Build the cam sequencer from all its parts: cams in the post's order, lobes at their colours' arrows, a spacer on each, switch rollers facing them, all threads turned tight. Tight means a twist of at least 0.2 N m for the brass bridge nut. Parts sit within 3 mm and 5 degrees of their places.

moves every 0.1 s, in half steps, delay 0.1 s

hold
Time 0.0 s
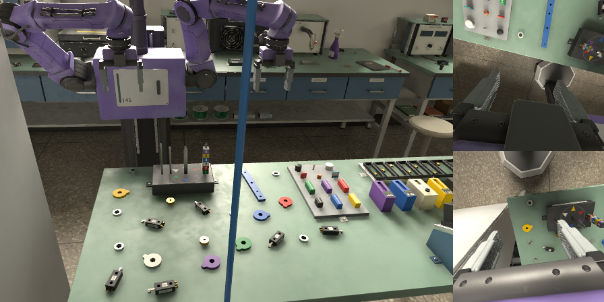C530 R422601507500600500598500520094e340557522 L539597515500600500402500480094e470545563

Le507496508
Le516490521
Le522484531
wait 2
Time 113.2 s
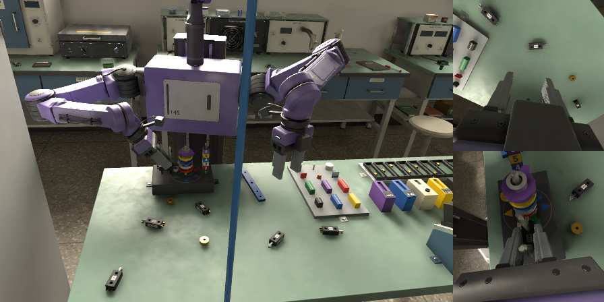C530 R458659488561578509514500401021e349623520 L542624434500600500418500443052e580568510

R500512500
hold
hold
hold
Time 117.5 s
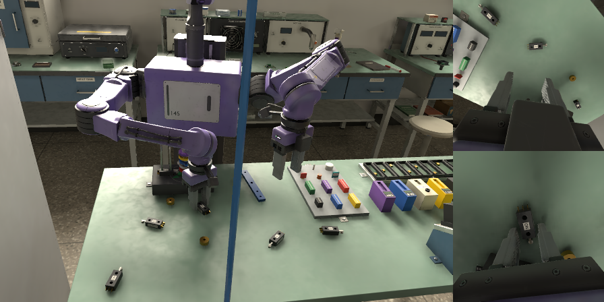C530 R485674459500600500422500438033e405613482 L542624434500600500418500443052e580568510

hold
R500500500500500500467 L508496501500500500481
L520494501500502500500
R500494500 L545504503500508500500
R498484501 L568516505500520500500
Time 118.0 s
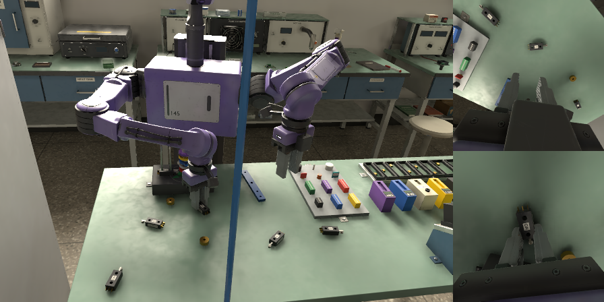C530 R485674459500600500422500438022e405613482 L544624434500600500418500443033e581568510

R495458504500506500500 L581530504500542500500
R492432509500516500500 L582540503500564500500e554556514
R488414516502542499500 L575544504500584500500e552562511
R483408523503568500500 L569548503500594500500e549564510
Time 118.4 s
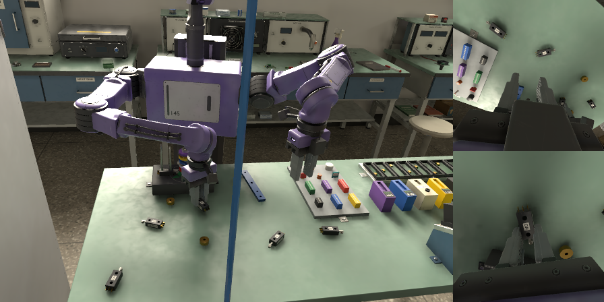C530 R485667460501600500419500442022e403609483 L555628435500600500407500463033e588576513

R477414528504590499500 L565550504499598498500e543562510
R472418532504604499500 L561552503499600498500e539560511
R469426535504610499500 L559554504499600498500e535558512
R465430539504612499500 L556556504502600499500e529554512
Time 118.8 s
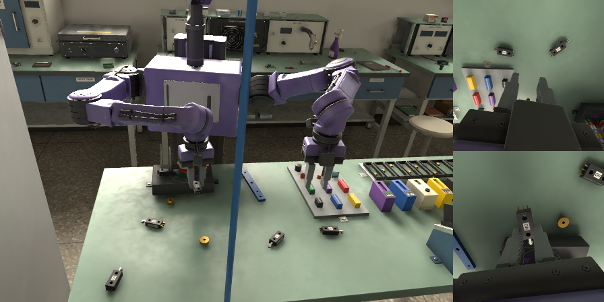C530 R481654464502600501401502484022e398606484 L565636436500600500401500514033e595585515

R463434543503612497500 L552560502502600499500e525552510
R460436545503612497500 L548562503500600500500
R460440548502612496500 L545566503500602500500
R457444551502612496500 L542568503500602500500
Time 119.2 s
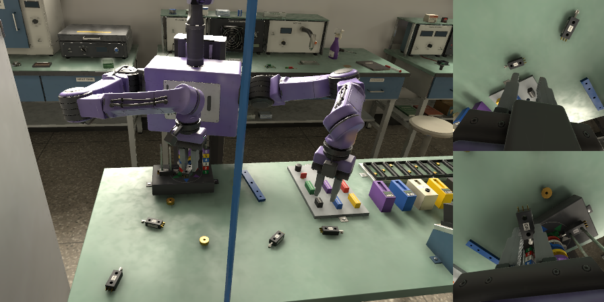C530 R476644470504600500409503542022e392605485 L573645436500600500422499562033e598593516

R455450552502612496500 L537572502499602498500
R452454555502610496500 L533574501499600498500
R448456559502606496500e458516516 L527582500499596498500
R446462563500596497500e461514516 L523588502500588500500
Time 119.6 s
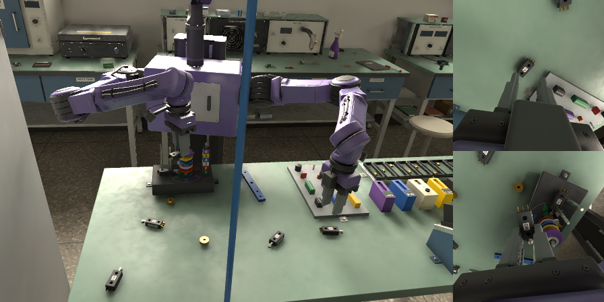C530 R469636478506600498448505585022e385607487 L579656436500600500465500594033e600598517

R449474560500572497500e463518516 L515582502500564500500
R457490551500546500500 L510568502500540500500
R471498533 L506544500
hold
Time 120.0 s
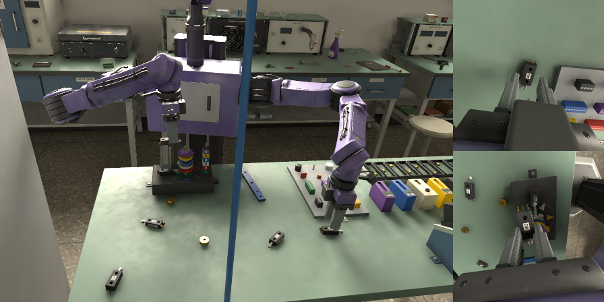C530 R461632487506600495484506598022e380609490 L582668437500600501498499600033e601602517

hold
hold
hold
L498500501
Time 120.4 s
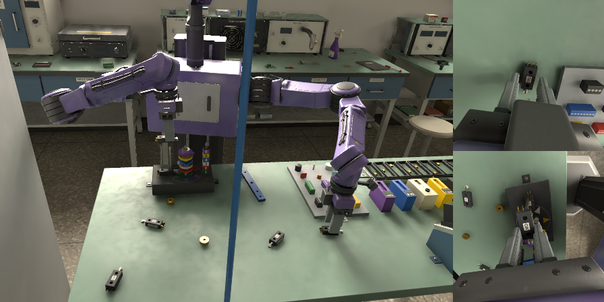C530 R460632488506600495486505599022e379609490 L582670436500600500500500600033e601602517

R500502500 L498502501
R500506500 L498508501
R498512501500502497500 L498516501
R498518501 L498520501498502501500
R498520501 L498522501
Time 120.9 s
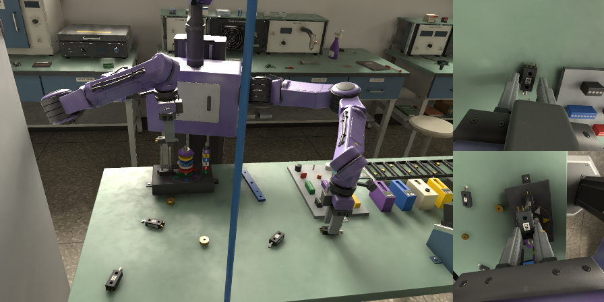C530 R460633488507600495486505599022e379611490 L582672437500600500500500600033e601603517

R498524501 L498518501
R498524501 L500516500
R498520501
hold
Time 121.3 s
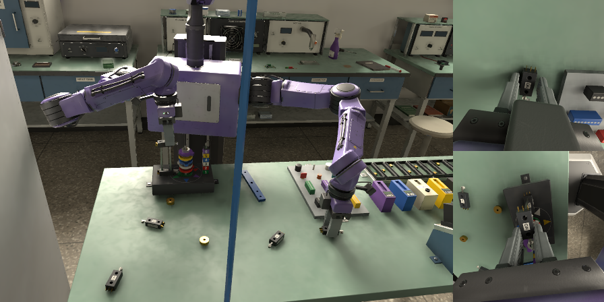C530 R460637488507600495487506599022e378613491 L582675437500600500500500600033e601603517

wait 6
L498498501
hold
hold
R500540500505500509500
R502578499509500513500
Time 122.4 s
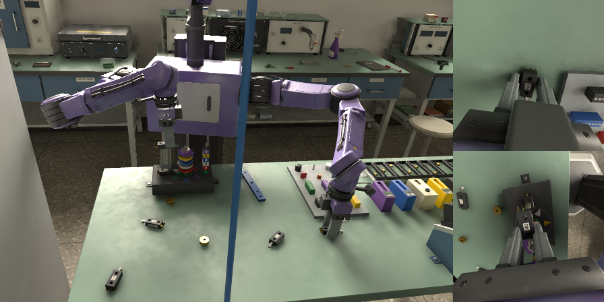C530 R460637488507600495486506599022e378614491 L582675437500600500501500600033e601603517

R502614499510500515500
R500622500
R500598500503500503500
R498564501
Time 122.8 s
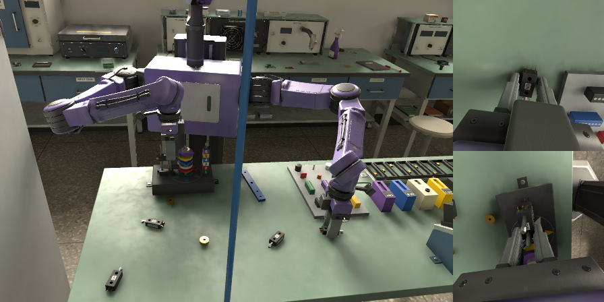C530 R460653488500600500486500599022e379621491 L582675437500600500501500600033e601603517

hold
R501512502
R501504502
hold
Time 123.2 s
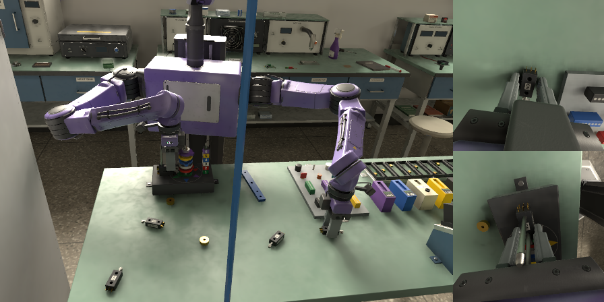C530 R460659488501600500486500599022e378624492 L582675437500600500500500600033e601603517

hold
R500500500500500500512 L500500500500500500467
hold
hold
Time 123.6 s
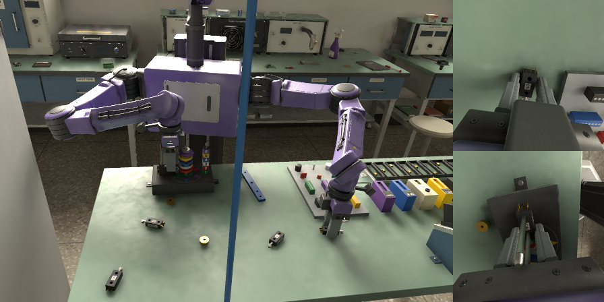C530 R460659488500600500486500599034e378624492 L582675437500600500500500600021e601603517

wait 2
R500496500 L498494501
R500490500 L496484501
R500474500 L482460507
R500456500 L465436515
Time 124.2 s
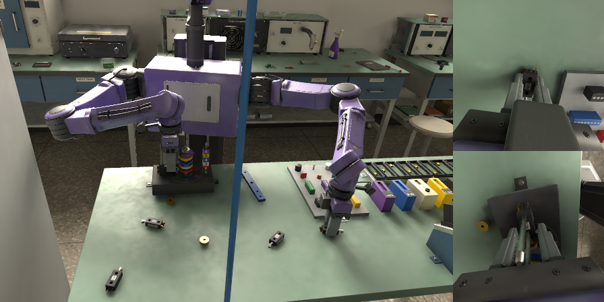C530 R460658488500600500486500599034e378623491 L581673437500600500500500600021e601603517

R498432501 L433414527499498498500
R498412501 L405406540
R498400501 L379410550500496497500e498476504
R500402500 L364418557500496497500
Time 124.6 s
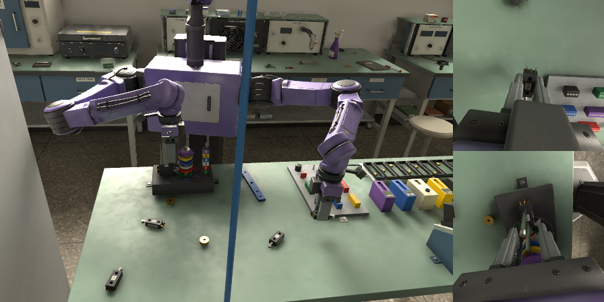C530 R460646488500600500486500599034e380616490 L569660442500600498499502600021e601600520

R499420496 L354428561500494497500
R498442486 L351436564
R495468464500502500500 L347444565499494498500
R491486441500506500500 L345448566499494498500
